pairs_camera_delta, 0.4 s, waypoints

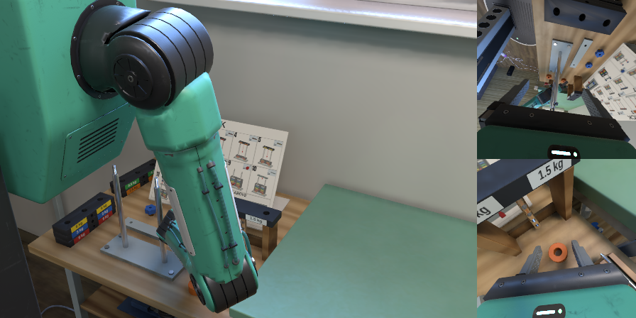R -26 254 1360, 61 43 67, 53 41 -74, 62. L -444 9 1367, 57 81 10, 48 -43 76, 110. Base. Camera 920, -1 -87 -48

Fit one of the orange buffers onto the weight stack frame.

R: position x=+1 y=+17 z=+10 rotation rx=+0.2 ry=+0.2 rz=+0.2 | L: position x=+0 y=+0 z=+0 rotation rx=+0.0 ry=+0.0 rz=+0.0
